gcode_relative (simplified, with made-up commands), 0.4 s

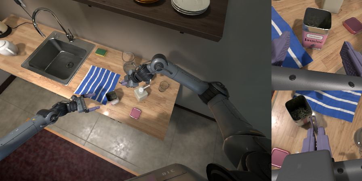R 518 -23 256, 27 54 -80, 96 -20 19, 7. L 489 201 151, 15 -87 -47, -99 -17 0, 94. Base. Camera 214 -15 882, 35 -10 -93, -28 -96 0

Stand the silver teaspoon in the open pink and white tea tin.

T1 G91 G1 X-3.5 Y91.2 Z-10.2 A4.0 B7.0 C-5.7 S0.0
